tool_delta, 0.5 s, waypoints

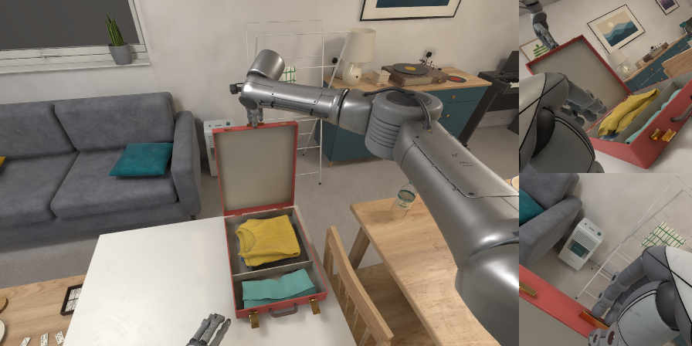R -19 411 756, 0 100 3, -19 -3 98, 13, tips 16 36 134, 25 65 136, 6 65 135, -11 65 132. L -108 741 201, 23 79 57, -30 61 -73, 104, tips 9 10 133, 25 -113 135, 6 -113 136, -11 -113 131. Base. Head -13 40. Camera 854, 0 64 76, 100 0 0

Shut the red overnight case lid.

R499453497495500500499t500500500i500500499m500500501r500500500 L500501501500500500500t500500500i500500500m500501500 B500500500
